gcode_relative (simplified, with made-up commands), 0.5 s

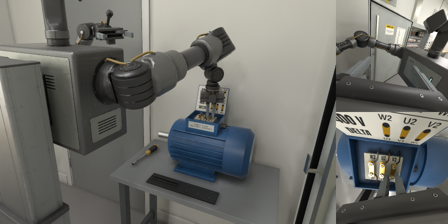R 652 -268 303, 0 0 -100, 42 -91 0, 15. L 370 61 673, -46 -89 -7, -88 46 -6, 110. Base. Camera -394 -632 701, 81 47 -33, 51 -86 2

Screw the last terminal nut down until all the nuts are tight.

T1 G91 G1 X-0.3 Y0.5 Z0.1 A0.3 B-0.4 C3.7 S6.7
